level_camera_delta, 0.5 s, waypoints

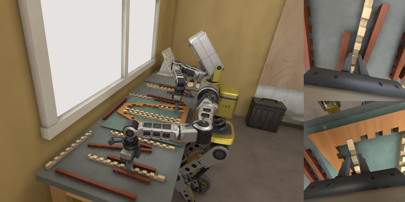R 234 635 1258, 0 100 -1, -30 -1 -95, 25. L -49 651 666, 0 100 0, 30 0 95, 15. Base. Camera 670, 3 42 91, 100 -8 0

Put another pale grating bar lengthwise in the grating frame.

R483463565500500500500 L511446544503500500485 B500500500
